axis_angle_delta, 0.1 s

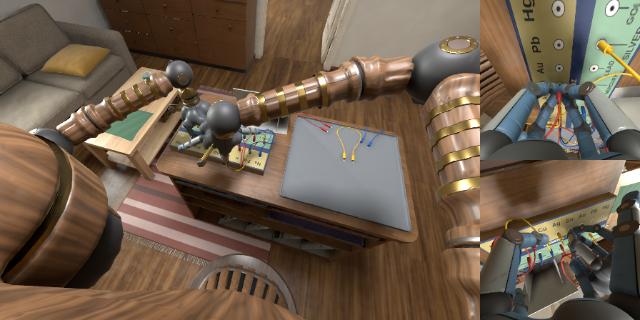R 526 243 147, 41 28 -86, 72 48 50, 67, tips 0 -43 178, 138 0 164, 0 44 177, -144 0 159. L 579 317 72, -2 -23 -97, 70 69 -17, 6, tips 0 11 178, 14 -1 178, 0 -14 177, -12 1 178. Base. Camera 104 26 723, 53 17 -83, 31 -95 0

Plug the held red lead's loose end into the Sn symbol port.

right position: 0.0 0.0 0.1; gripper: 6.9; thumb: 0.0 -0.1 -0.1; index: 0.5 0.0 -0.4; middle: 0.0 0.1 0.0; ring: -0.1 0.0 -0.1
left position: 0.0 0.1 -0.3; rotation: 0.77 -0.43 0.47 0.1; gripper: 0.0; thumb: 0.0 -1.8 -1.2; index: -2.8 0.1 -1.9; middle: 0.0 2.6 -1.7; ring: 2.7 -0.1 -1.8
base: 0.0 0.0 0.0
